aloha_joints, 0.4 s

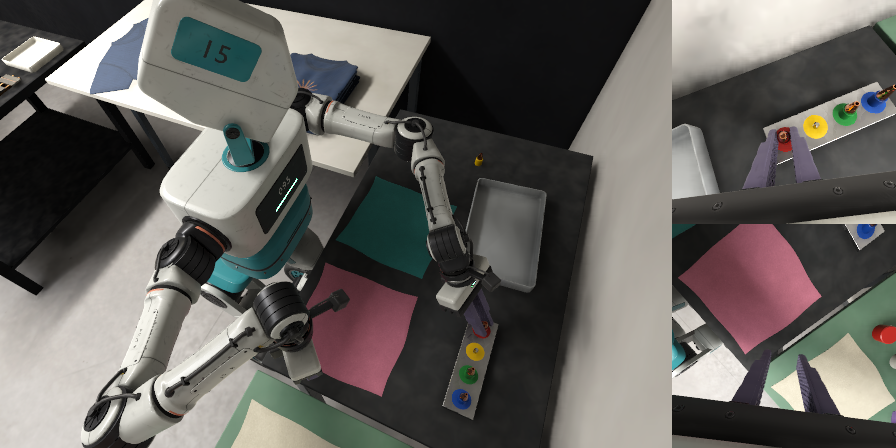R joints 118 66 -86 116 115 -111 11, 349 -299 167, 0 0 -100, 70 -71 0, 40. L joints 90 4 -86 67 65 -74 51, 641 -46 40, 49 -13 -86, -25 -97 0, 19. Torso joints 239. Base. Camera 546 -437 945, -30 47 -83, 90 43 -8
[1.570, 0.076, -1.499, 1.173, 1.140, -1.288, 0.886, 0.15, 2.067, 1.153, -1.508, 2.031, 2.000, -1.931, 0.184, 0.31, 0.239, 0.000, 0.000, 0.000]

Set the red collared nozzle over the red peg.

[1.560, 0.075, -1.502, 1.171, 1.132, -1.281, 0.888, 0.11, 2.066, 1.152, -1.508, 2.030, 2.000, -1.931, 0.183, 0.31, 0.238, 0.000, 0.000, 0.000]
